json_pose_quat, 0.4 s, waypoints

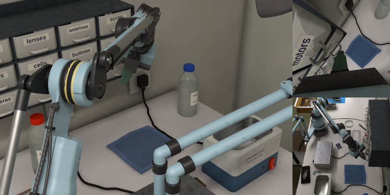R 475 -293 212, 44 13 -89, -38 -87 -32, 0. Camera -436 3 693, 81 -32 -49, -37 -93 -2
{"arm": {"position": [0.475, -0.293, 0.212], "rotation": [0.118, -0.945, 0.227, -0.205], "gripper": 0.000}}

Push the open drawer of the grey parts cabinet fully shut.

{"arm": {"position": [0.417, -0.310, 0.218], "rotation": [0.122, -0.943, 0.227, -0.209], "gripper": 0.038}}
